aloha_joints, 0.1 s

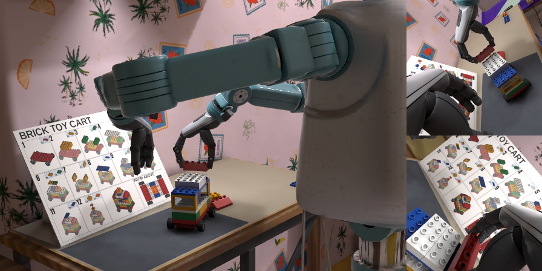R joints 57 7 -68 89 25 -77 46, 492 61 157, -1 0 -100, 91 42 -1, 57, tips 15 11 125, 24 83 125, 6 83 125. L joints 76 68 -82 103 101 -50 -33, 460 280 207, 0 0 -100, -50 86 0, 42, tips 15 -18 124, 24 -76 126, 6 -75 126. Torso joints 384. Base. Camera -529 1146 585, 66 -72 -23, -74 -67 -2
[1.323, 1.195, -1.435, 1.799, 1.755, -0.870, -0.582, 0.44, 0.015, -0.018, 0.124, 0.024, -0.076, 0.126, 0.006, -0.075, 0.126, 0.988, 0.114, -1.186, 1.557, 0.443, -1.343, 0.795, 0.60, 0.015, 0.011, 0.125, 0.024, 0.083, 0.125, 0.006, 0.083, 0.125, 0.384, 0.000, 0.000, 0.000]

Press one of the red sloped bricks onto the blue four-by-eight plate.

[1.323, 1.195, -1.435, 1.799, 1.755, -0.871, -0.582, 0.44, 0.015, -0.018, 0.124, 0.024, -0.076, 0.126, 0.006, -0.076, 0.126, 0.971, 0.113, -1.194, 1.534, 0.428, -1.313, 0.793, 0.44, 0.018, 0.051, 0.114, 0.023, 0.062, 0.122, 0.006, 0.064, 0.120, 0.384, 0.000, 0.000, 0.000]
